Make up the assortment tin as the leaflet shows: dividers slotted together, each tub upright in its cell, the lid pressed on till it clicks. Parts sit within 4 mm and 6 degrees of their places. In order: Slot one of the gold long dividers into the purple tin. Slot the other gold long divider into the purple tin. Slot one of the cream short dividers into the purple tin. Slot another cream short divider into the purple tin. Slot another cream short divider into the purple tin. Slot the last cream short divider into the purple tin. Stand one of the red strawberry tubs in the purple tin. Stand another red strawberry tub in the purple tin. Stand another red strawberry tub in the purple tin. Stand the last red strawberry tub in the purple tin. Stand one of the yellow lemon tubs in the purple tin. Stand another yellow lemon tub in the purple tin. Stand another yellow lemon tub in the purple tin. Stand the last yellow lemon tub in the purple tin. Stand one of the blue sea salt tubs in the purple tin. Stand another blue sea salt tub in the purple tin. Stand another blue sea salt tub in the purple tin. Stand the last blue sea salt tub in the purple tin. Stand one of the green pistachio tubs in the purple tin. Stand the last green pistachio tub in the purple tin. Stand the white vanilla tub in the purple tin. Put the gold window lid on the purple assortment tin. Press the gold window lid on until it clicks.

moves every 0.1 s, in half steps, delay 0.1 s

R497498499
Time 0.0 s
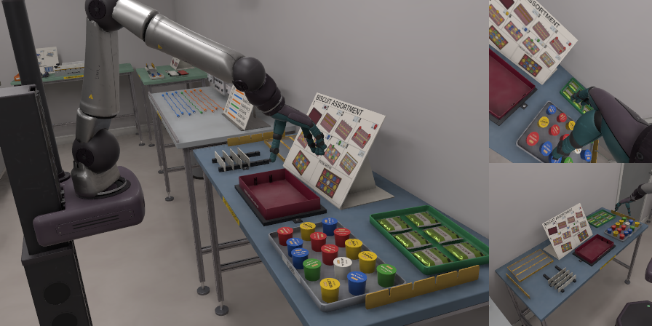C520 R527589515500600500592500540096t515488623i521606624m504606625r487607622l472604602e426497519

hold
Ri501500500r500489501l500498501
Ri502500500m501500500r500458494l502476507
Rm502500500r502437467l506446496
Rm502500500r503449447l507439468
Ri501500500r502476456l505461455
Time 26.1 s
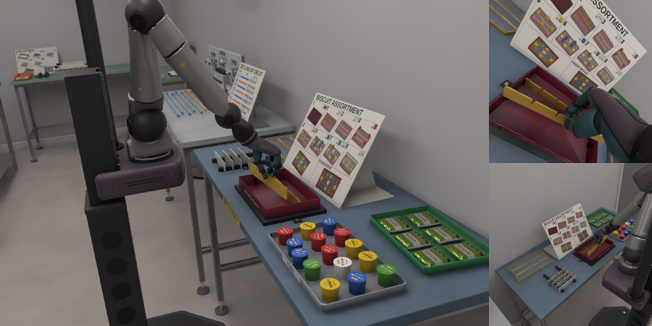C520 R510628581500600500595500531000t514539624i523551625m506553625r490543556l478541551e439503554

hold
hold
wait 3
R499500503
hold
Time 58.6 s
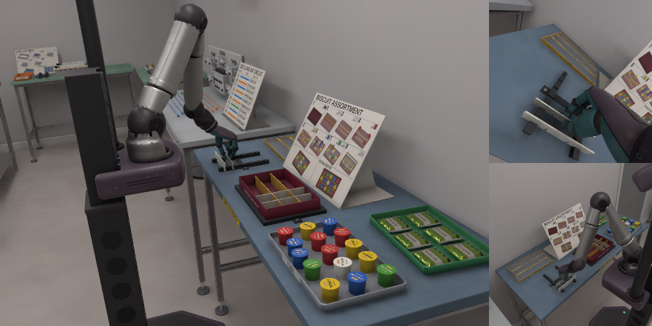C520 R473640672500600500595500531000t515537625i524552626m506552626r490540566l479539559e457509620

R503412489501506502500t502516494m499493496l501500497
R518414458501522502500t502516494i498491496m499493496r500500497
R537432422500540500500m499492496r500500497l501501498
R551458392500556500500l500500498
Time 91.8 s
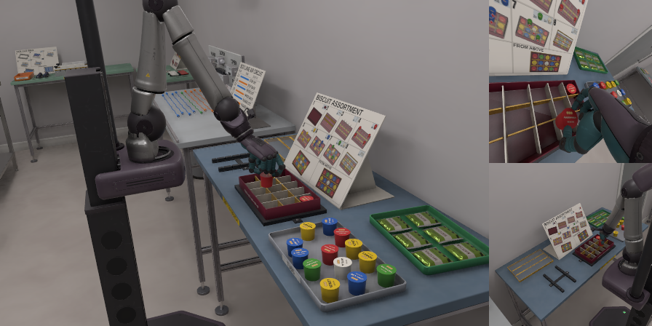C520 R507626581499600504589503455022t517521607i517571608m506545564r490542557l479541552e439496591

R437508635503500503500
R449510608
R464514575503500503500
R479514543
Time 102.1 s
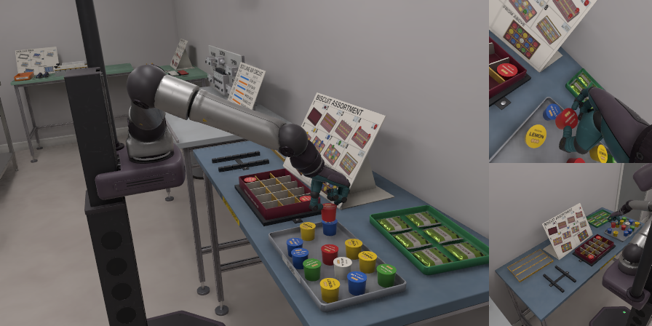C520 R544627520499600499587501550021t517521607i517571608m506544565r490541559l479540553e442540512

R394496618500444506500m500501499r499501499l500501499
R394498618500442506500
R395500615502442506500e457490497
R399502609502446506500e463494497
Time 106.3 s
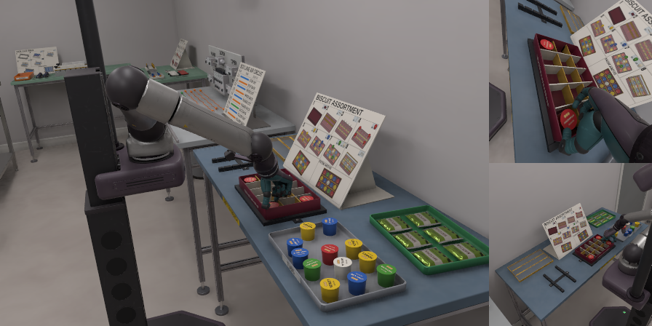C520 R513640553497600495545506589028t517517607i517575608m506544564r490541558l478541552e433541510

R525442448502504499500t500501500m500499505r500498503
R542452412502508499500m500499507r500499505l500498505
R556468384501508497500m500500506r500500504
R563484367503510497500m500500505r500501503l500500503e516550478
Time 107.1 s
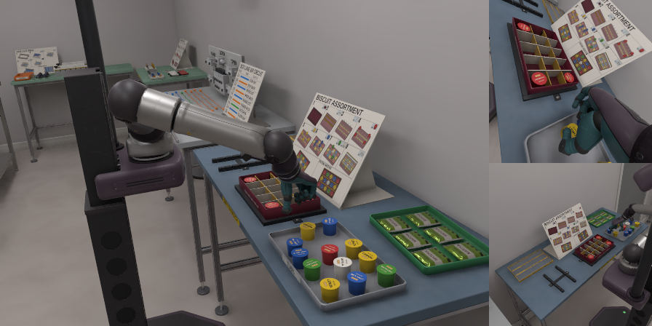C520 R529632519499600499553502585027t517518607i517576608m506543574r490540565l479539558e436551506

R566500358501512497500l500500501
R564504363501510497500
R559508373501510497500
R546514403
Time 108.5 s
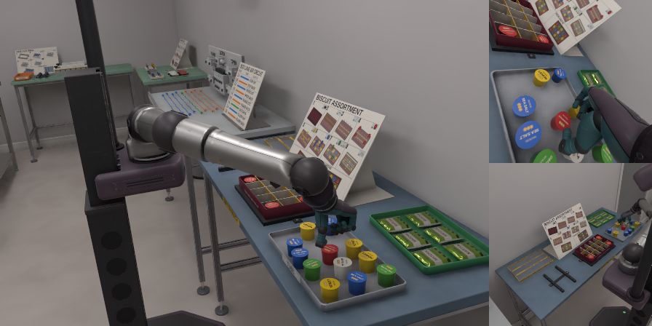C520 R544635488500600500560500580027t517518607i516576608m506543574r490540566l479539559e456568507

R496526501t499499500
R496534501
R496532501
R499526503
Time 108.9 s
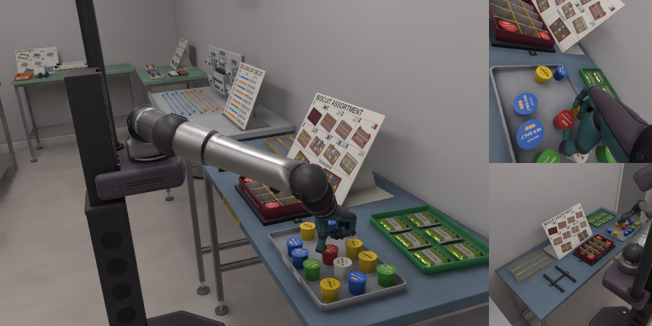C520 R544640488500600500560500580029t516517607i516578608m506543574r490540566l479539559e456570507

hold
hold
R498500501
hold
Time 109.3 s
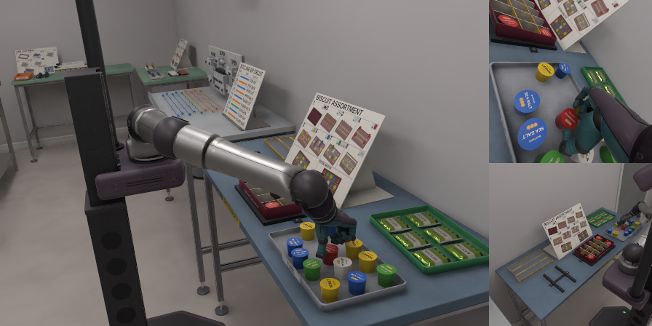C520 R544642488500600500560500580029t516517607i516578608m506543574r490540566l479539559e456571507

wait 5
Rt501506500i500495500
hold
Ri501495500
Ri501495500
Rt500497499i500499499
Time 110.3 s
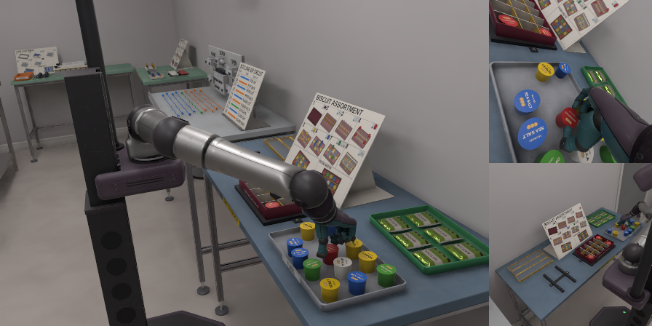C520 R544642488500600500560500580021t516522607i517573608m506543574r490540566l479539559e456571507

Rt500499499i500498499m500500499r500500499
Rt500502499i500497499m500500497r500500497l500500497
Ri501496499l501500497
R498490501t500504499m500500497r500500497
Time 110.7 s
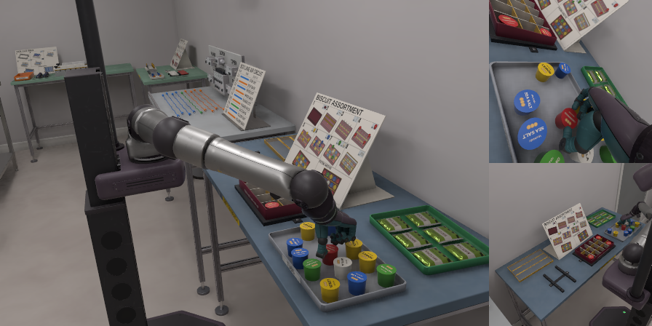C520 R544642488500600500560500580022t516521606i517571607m506543572r490540564l479539558e456571507

R499476503i500495499m500500497r500500497l501501498
R497452505i500495499m500500497l500500498
R497426509m500500497r500500497l500500498
R492416532500498500500m500500497r500500497l500500498e472450499
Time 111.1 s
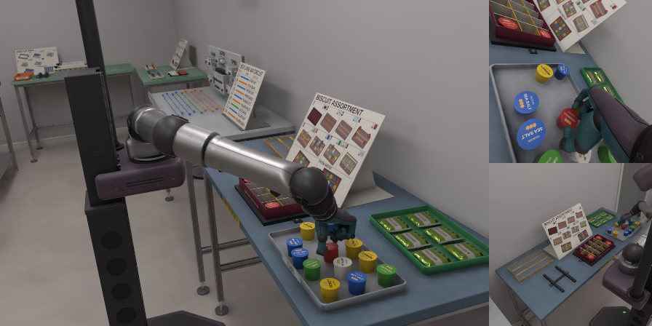C520 R544638489500600500560500580021t516521607i517571608m506544568r490540561l479540555e455568507

R485428570502496499500
R477450609m500501498r500501498l500501499
R473472635504494499500
R470486651
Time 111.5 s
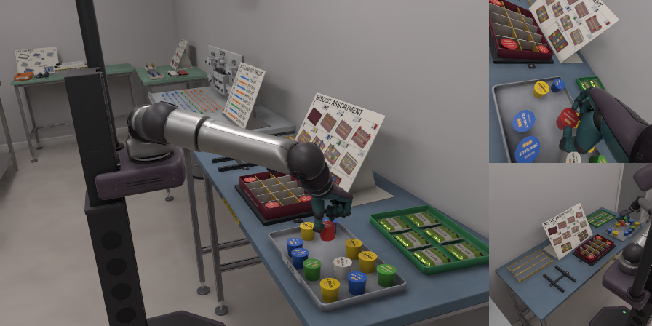C520 R543628499500600501559499581021t517521607i517571608m506544565r490541558l479540553e447558506

R470494656504494501500m500500499r500502499l500501499
R468498658504494501500e465454508
R468498658504494501500e473460509
R468498658504494499500
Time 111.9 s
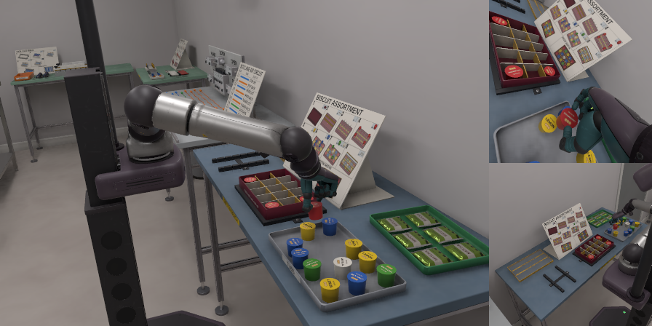C520 R538627524500600502556498583021t517521607i517571608m506544564r490543557l478541552e441550508

R470498657504494499500
R471498659504494499500
R471498659504494501500
R469500660504494501500
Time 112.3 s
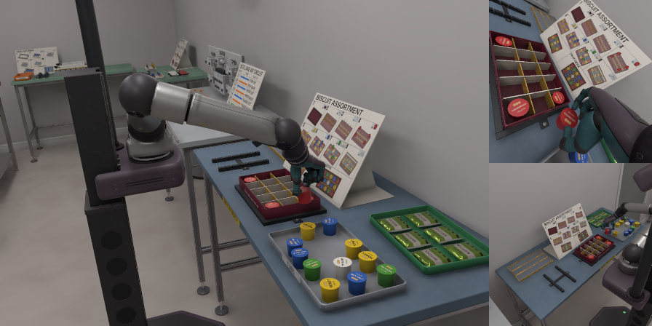C520 R534627549501600504554496584021t517521607i517571608m506544564r490543557l478541552e441543511

R468500658504492501500
R468500658504494499500
R468498658504494499500
R470498656504494499500
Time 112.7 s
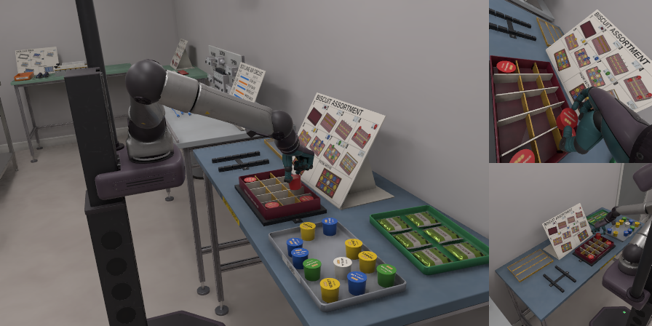C520 R530627571500600506551495586021t517521607i517571608m506544564r490543557l478541552e444538514

R470498656504494501500
R470502651506494500500
R470504645506494500500
R473506623
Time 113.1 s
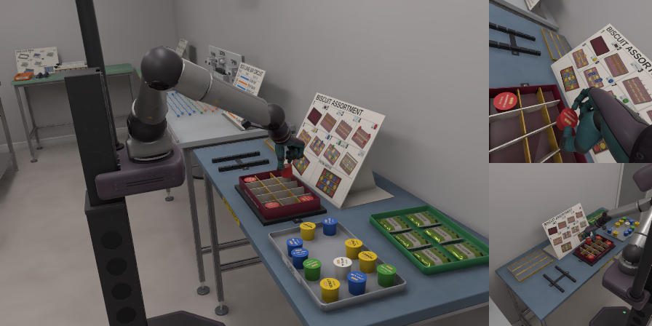C520 R525627595500600507548494588021t517521607i517571608m506544564r490543557l478541552e453532522

R480510593502496499500
R488510559
R493510530
R496508512
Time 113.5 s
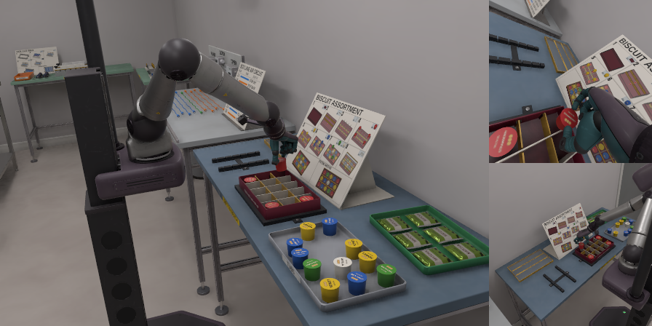C520 R522629613499600509546492589021t517521607i517571608m506544564r490543557l478541552e463529530

hold
hold
hold
hold
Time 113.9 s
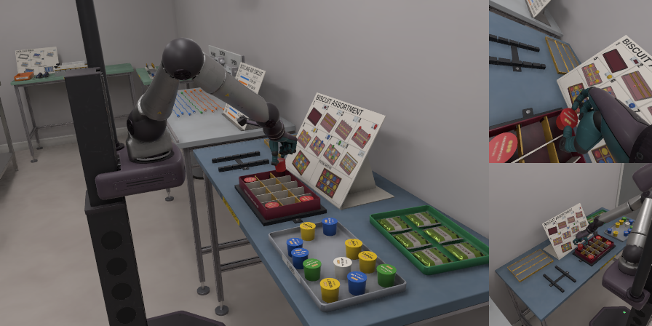C520 R522629614500600509546492589021t517521607i517571608m506544564r490543557l478541552e463529530

hold
R497510499506500506500
R497520499511498513500
R497534497
R497542499505500509500
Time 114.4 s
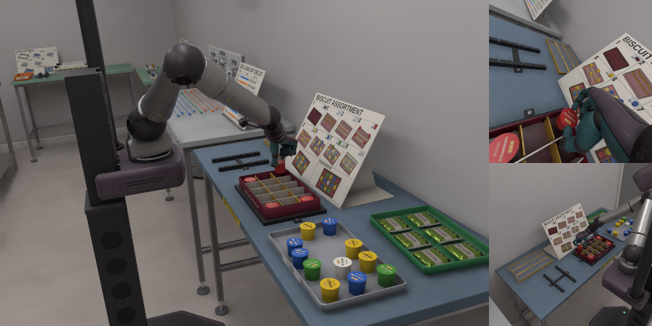C520 R522632614495599513546491588021t517521607i517571608m506544564r490543557l478541552e465534527

R496546499
R496544501501500502500
R498536501
R498526501
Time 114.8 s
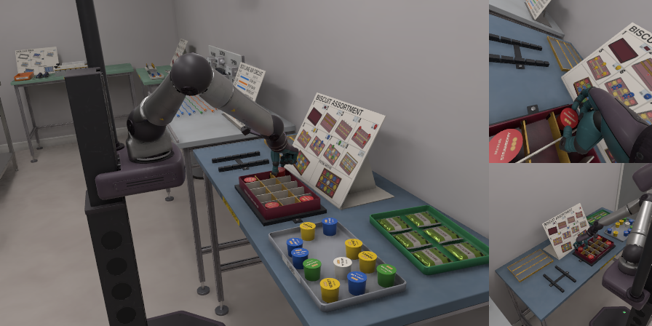C520 R521639614493599514546491588021t517521607i517571608m506544564r490543557l478541552e469539526

R497516499
hold
R498502501
hold
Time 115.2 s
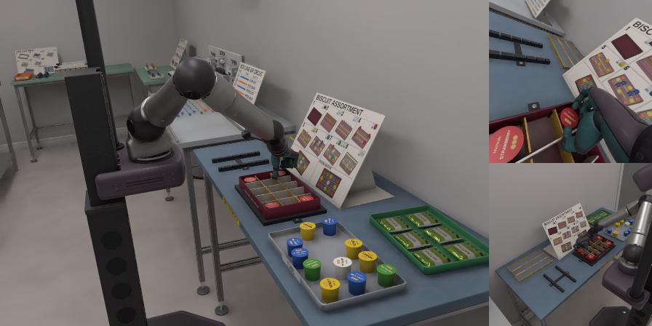C520 R521641614493599514546491588021t517521606i517571608m506544564r490543557l478541552e470541526

hold
Rt500501500i501497499
Rt499500500i500499500
Rt500498500i500502500
Rt498496500i499504500
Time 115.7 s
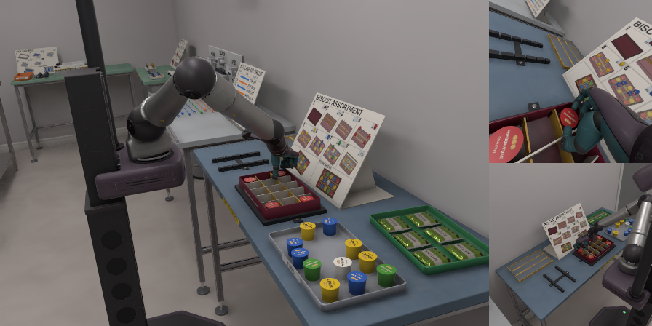C520 R521641614493599514546491588022t517521606i517572608m506544564r490543557l478541552e470541527

hold
hold
R497492499t501498501
R497480499t502498501
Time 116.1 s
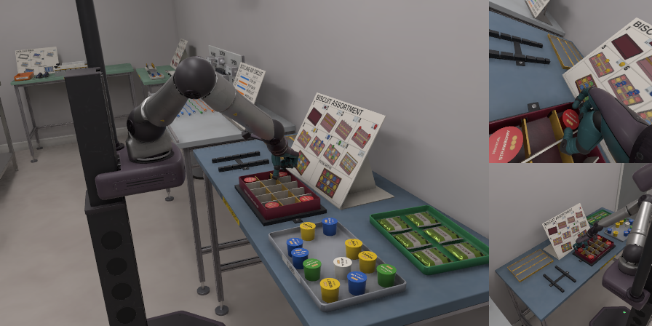C520 R521641614493599514546491588026t515518606i516575608m506544564r490543557l478541552e470540527

R499462485500502500500t502498500
R502444461497508499500t501500500i500501500m500499504r500499502l500499502
R508444423497516499500t500501500m500500506r500500504l500500503
R512458391496522499500t499501500m500500506l501498505e416476463
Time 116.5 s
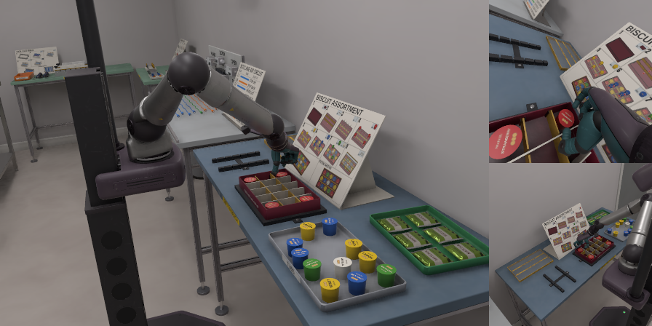C520 R522634609494599513549492587027t517517607i516576608m506544568r490542559l478541554e463536525

R516476364494526500500m500500506r500500504l500500503
R518490351493528498500l500500502
R520496344493530498500l500500502
R518498344493530498500m500500501r499500502
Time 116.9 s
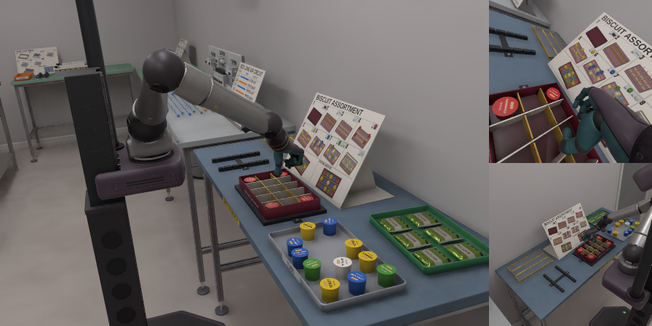C520 R525631586496599511561494579027t516518607i516576608m506544574r490542563l478540557e450534518

R520498344491530499500
R518500344492530501500l500500501
R519500342491530499500r500499501
R519500342491530499500l501499501
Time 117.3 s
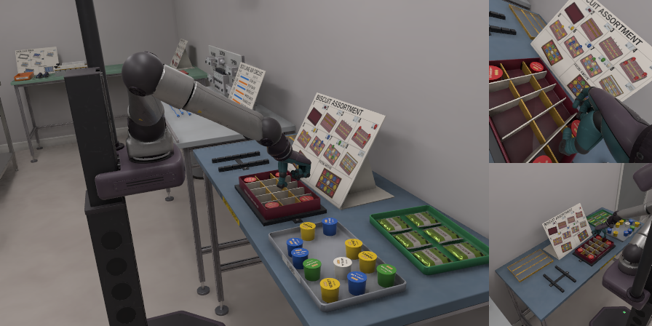C520 R528631565498600508572496569027t516518607i516576608m506543574r490542564l478540559e442535516

R519498342491530499500
R518500346491530499500r500499501
R518502351491530499500
R518506357494528500500
